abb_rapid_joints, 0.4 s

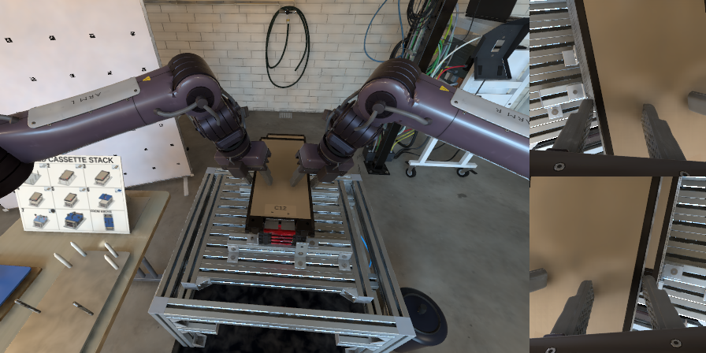R joints 100 36 -86 96 -75 5 -41, 558 -62 331, 23 33 -91, 27 -93 -27, 47. L joints 102 35 -89 96 -73 7 -40, 557 52 331, 23 -32 -92, -26 -93 26, 47. Torso joints 739. Base. Camera 144 1 721, 74 6 -67, 8 -100 0
T_ROB_R: MoveAbsJ [99.5,35.6,-86.0,95.6,-74.8,5.4,-41.1], vmax, fine, tool0;
T_ROB_R: g_MoveTo 47.4;
T_ROB_L: MoveAbsJ [101.5,35.2,-88.6,95.9,-73.4,6.6,-39.7], vmax, fine, tool0;
T_ROB_L: g_MoveTo 46.8;
Set_torso [738.8];
Set_base [0.0,0.0,0.0];

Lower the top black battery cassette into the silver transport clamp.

T_ROB_R: MoveAbsJ [98.6,35.2,-84.9,96.3,-71.3,6.4,-42.7], vmax, fine, tool0;
T_ROB_R: g_MoveTo 40.8;
T_ROB_L: MoveAbsJ [100.5,35.2,-87.4,96.7,-69.7,7.6,-41.5], vmax, fine, tool0;
T_ROB_L: g_MoveTo 40.6;
Set_base [-17.4,65.0,0.2];
